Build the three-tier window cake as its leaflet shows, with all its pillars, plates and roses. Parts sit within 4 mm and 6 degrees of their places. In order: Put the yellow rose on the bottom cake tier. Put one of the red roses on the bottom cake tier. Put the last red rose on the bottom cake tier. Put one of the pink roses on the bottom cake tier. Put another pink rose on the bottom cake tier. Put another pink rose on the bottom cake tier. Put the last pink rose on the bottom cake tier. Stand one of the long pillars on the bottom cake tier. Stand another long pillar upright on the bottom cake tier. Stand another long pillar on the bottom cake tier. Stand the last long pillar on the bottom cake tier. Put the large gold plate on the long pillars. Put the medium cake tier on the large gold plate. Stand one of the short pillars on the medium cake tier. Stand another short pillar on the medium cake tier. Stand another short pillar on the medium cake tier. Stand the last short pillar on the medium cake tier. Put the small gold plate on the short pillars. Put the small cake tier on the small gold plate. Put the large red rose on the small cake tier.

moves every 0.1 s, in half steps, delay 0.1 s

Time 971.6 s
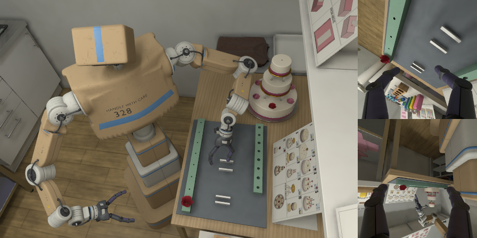C554 R404812354581550531464500593126t500426646i500574647e326746372 L514792393479587455590535526076t500546646i500454647e550726471

L442500441489534492500
L442498444489534492500
L441498445488534489500
L443500449488534489500
L443500452488534489500
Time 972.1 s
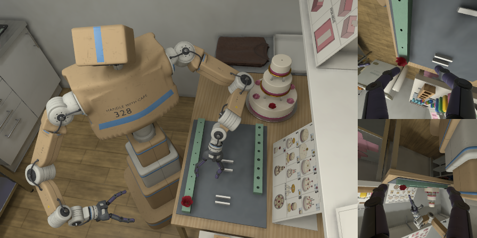C554 R404812354581550531464500593126t500426646i500574647e326746372 L496793375471585455596526488076t500546646i500454647e543730454

L446500455488532489500
L448500459488532486500
L449504461488534486500
L450508463488532486500
L451514465488532486500
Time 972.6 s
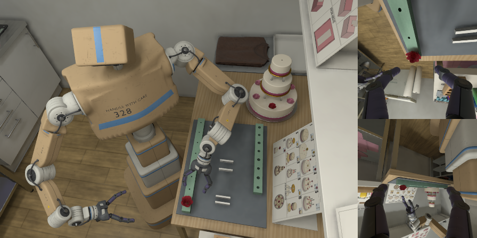C554 R404812354581550531464500593126t500426646i500574647e326746372 L484794364468584456590513460076t500546646i500454647e534731440

L459520472489528484500
L470528480491522486500
L484528491496512489500
L496524499499504494500
L500514503
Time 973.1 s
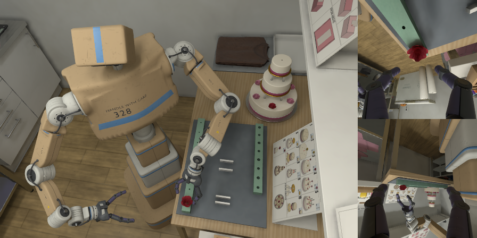C554 R404812354581550531464500593126t500426646i500574647e326746372 L475802357469585457581500442076t500546646i500454647e526732433

hold
hold
L500496503
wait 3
L502496504
hold
hold
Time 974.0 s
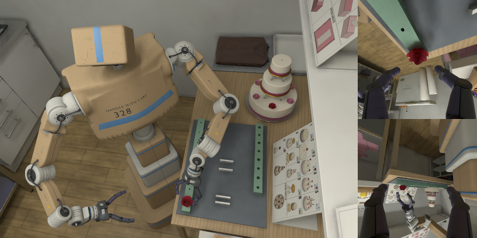C554 R404812354581550531464500593126t500426646i500574647e326746372 L475803358470585457581500442076t500546646i500454647e526733433

L500498503
hold
L500504503t500495500i500505500
L503514502
L503524502t500496500i500505500
L503528502t500496500i500505500
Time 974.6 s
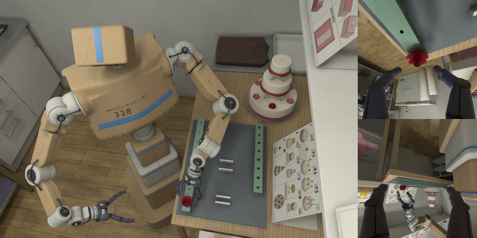C554 R404812354581550531464500593126t500426646i500574647e326746372 L476806358470585457581500442067t500542646i500459647e526734434

L500528503t500495500i500505500
L500524503t500495500i500505500
L500516503t500495500i500505500
Lt500495500i500505500
Lt500495500i500505500
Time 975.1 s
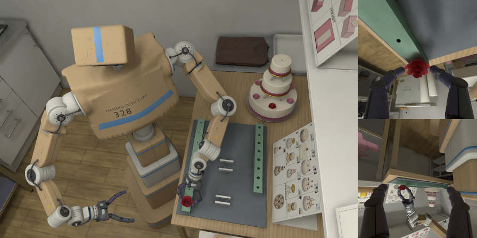C554 R404812354581550531464500593126t500426646i500574647e326746372 L476812358469585457581500442054t500535646i500465647e524736434

Lt500497499
Lt500493498i500511498
Lt500489497i500517496
Li500517496
Lt500488498i500518496
